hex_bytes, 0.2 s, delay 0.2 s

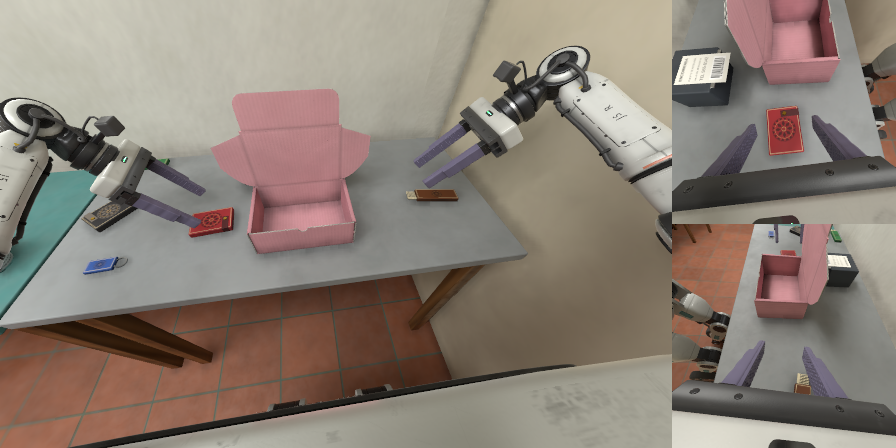R 207 322 426, -67 74 -4, -3 3 100, 68. L -338 387 379, 53 84 14, 26 0 -97, 99. Base. Camera 465, 0 77 64, 100 0 0

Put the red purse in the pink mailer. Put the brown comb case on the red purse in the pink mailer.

60C94B7BD7E66C57F47828008008008008008003A0800800800
